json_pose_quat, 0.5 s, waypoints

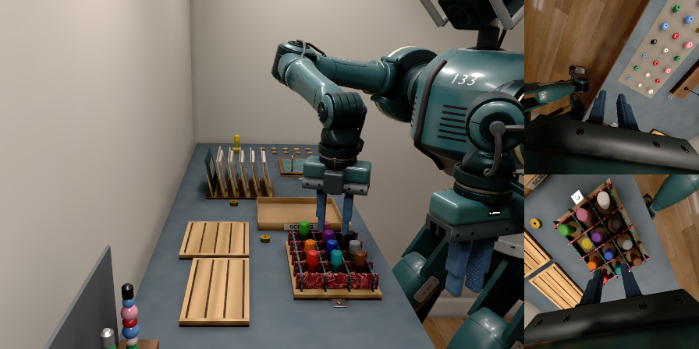R 379 89 115, -1 -2 -100, -82 57 0, 32. L 330 364 152, 1 0 -100, 100 1 1, 20. Base. Camera 738 783 466, -29 -90 -32, -95 30 2
{"right": {"position": [0.379, 0.089, 0.115], "rotation": [0.010, 0.465, -0.885, 0.004], "gripper": 0.032}, "left": {"position": [0.330, 0.364, 0.152], "rotation": [0.004, 0.703, 0.711, 0.002], "gripper": 0.020}, "base": [0.000, 0.000, 0.000]}

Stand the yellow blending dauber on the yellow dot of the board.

{"right": {"position": [0.369, -0.110, 0.135], "rotation": [0.031, 0.516, -0.855, 0.035]}, "left": {"position": [0.331, 0.363, 0.152]}}
